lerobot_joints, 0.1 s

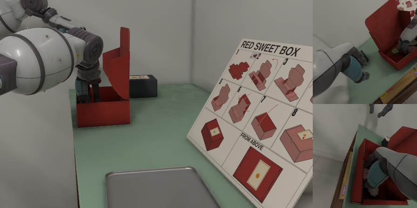R joints 52 12 -51 81 54 -65 -29, 667 139 23, -1 1 -100, 29 96 0, 45, tips 21 25 153, 30 89 155, 6 92 154. L joints 19 40 4 112 45 -68 -1, 649 409 173, 16 -3 -99, -96 22 -17, 24, tips 21 -36 153, 30 -80 154, 5 -80 154. Torso joints 539. Base. Camera 616 -917 318, 25 94 -25, 97 -25 0
{"right_j1.pos": 51.9, "right_j2.pos": 12.4, "right_j3.pos": -51.5, "right_j4.pos": 81.3, "right_j5.pos": 54.3, "right_j6.pos": -64.9, "right_j7.pos": -28.8, "right_grip.pos": 38, "right_thumb_x.pos": 21.0, "right_thumb_y.pos": 25.2, "right_thumb_z.pos": 153.2, "right_index_x.pos": 30.0, "right_index_y.pos": 89.4, "right_index_z.pos": 154.6, "right_middle_x.pos": 5.7, "right_middle_y.pos": 91.7, "right_middle_z.pos": 154.3, "left_j1.pos": 18.8, "left_j2.pos": 40.1, "left_j3.pos": 4.5, "left_j4.pos": 112.0, "left_j5.pos": 44.7, "left_j6.pos": -68.1, "left_j7.pos": -0.9, "left_grip.pos": 20, "left_thumb_x.pos": 21.0, "left_thumb_y.pos": -35.6, "left_thumb_z.pos": 153.0, "left_index_x.pos": 29.7, "left_index_y.pos": -79.9, "left_index_z.pos": 154.1, "left_middle_x.pos": 5.3, "left_middle_y.pos": -80.3, "left_middle_z.pos": 153.9, "t1.pos": 538.6, "forward.pos": 0.0, "left.pos": 0.0, "turn_left.pos": 0.0}

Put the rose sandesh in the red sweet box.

{"right_j1.pos": 52.0, "right_j2.pos": 12.3, "right_j3.pos": -51.7, "right_j4.pos": 81.1, "right_j5.pos": 54.0, "right_j6.pos": -65.2, "right_j7.pos": -28.6, "right_grip.pos": 25, "right_thumb_x.pos": 21.5, "right_thumb_y.pos": 29.1, "right_thumb_z.pos": 152.7, "right_index_x.pos": 29.5, "right_index_y.pos": 87.4, "right_index_z.pos": 154.0, "right_middle_x.pos": 5.8, "right_middle_y.pos": 89.7, "right_middle_z.pos": 153.9, "left_j1.pos": 18.9, "left_j2.pos": 40.2, "left_j3.pos": 4.5, "left_j4.pos": 112.0, "left_j5.pos": 44.7, "left_j6.pos": -68.1, "left_j7.pos": -0.9, "left_grip.pos": 20, "left_thumb_x.pos": 21.2, "left_thumb_y.pos": -35.5, "left_thumb_z.pos": 153.0, "left_index_x.pos": 29.8, "left_index_y.pos": -79.1, "left_index_z.pos": 154.1, "left_middle_x.pos": 5.4, "left_middle_y.pos": -80.4, "left_middle_z.pos": 153.9, "t1.pos": 538.3, "forward.pos": 0.0, "left.pos": 0.0, "turn_left.pos": 0.0}
